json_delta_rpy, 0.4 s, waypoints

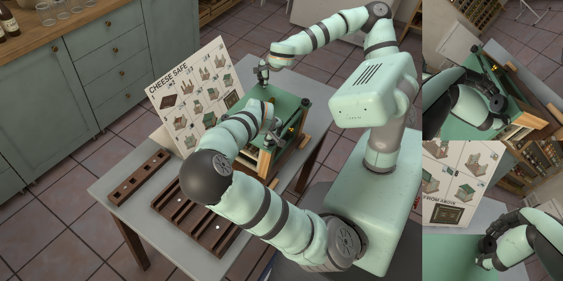R 522 -256 212, -1 1 -100, 72 -69 -1, 33, tips 13 17 105, 20 63 105, 6 63 105. L 354 -23 215, 0 0 -100, -3 100 0, 34, tips 13 -16 105, 20 -62 105, 6 -63 105. Base. Camera 127 564 917, 40 -52 -76, -79 -61 0

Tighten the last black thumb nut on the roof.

{"right": {"position": {"x": -0.6, "y": 0.2, "z": 0.5}, "rotation": {"roll": 0.0, "pitch": -0.5, "yaw": -1.4}, "grip": 0.23, "thumb": {"thumb_x": 0.0, "thumb_y": 5.0, "thumb_z": 0.0}, "index": {"index_x": 0.0, "index_y": -11.0, "index_z": 0.0}, "middle": {"middle_x": 0.0, "middle_y": -8.5, "middle_z": 0.0}}, "left": {"position": {"x": -0.8, "y": -2.1, "z": -0.4}, "rotation": {"roll": 0.4, "pitch": 0.4, "yaw": -1.4}, "grip": 0.22, "thumb": {"thumb_x": 0.0, "thumb_y": -6.0, "thumb_z": 0.0}, "index": {"index_x": 0.0, "index_y": 8.5, "index_z": 0.0}, "middle": {"middle_x": 0.0, "middle_y": 11.0, "middle_z": 0.0}}, "base": {"forward": 0.0, "left": 0.3, "turn_left": 0.0}}
